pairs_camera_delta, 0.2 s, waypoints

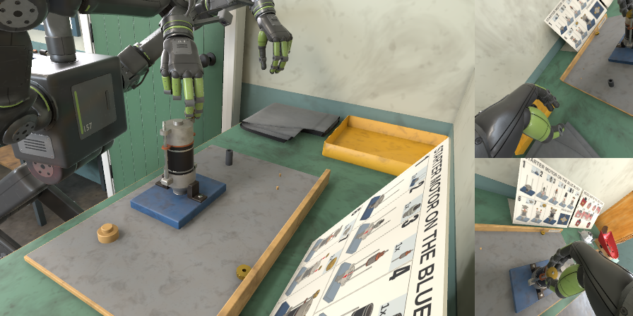R -93 -98 666, -4 89 45, 25 44 -86, 17, tips 15 33 124, 24 63 125, 6 65 125, -10 43 56, -22 42 51. L 91 -260 931, -5 89 46, -56 -41 72, 33, tips 15 -23 125, 24 -70 125, 6 -71 125, -10 -40 66, -22 -39 59. Base. Camera 427, 5 -89 -46

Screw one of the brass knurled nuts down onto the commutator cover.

R: position x=-1 y=+0 z=-1 rotation rx=+0.3 ry=-0.3 rz=+0.1 grip=-15 thumb thumb_x=+1 thumb_y=+8 thumb_z=-2 index index_x=-1 index_y=-4 index_z=-1 middle middle_x=+0 middle_y=-3 middle_z=-1 ring ring_x=+0 ring_y=+0 ring_z=+0 little little_x=+0 little_y=+0 little_z=+0 | L: position x=-1 y=+0 z=-2 rotation rx=-0.1 ry=-0.5 rz=-0.6 grip=-1 thumb thumb_x=+0 thumb_y=+0 thumb_z=+0 index index_x=+0 index_y=+0 index_z=+0 middle middle_x=+0 middle_y=+0 middle_z=+0 ring ring_x=+0 ring_y=-2 ring_z=-1 little little_x=+0 little_y=+0 little_z=-1 | base forward=+0 left=+0 turn_left=+0.0
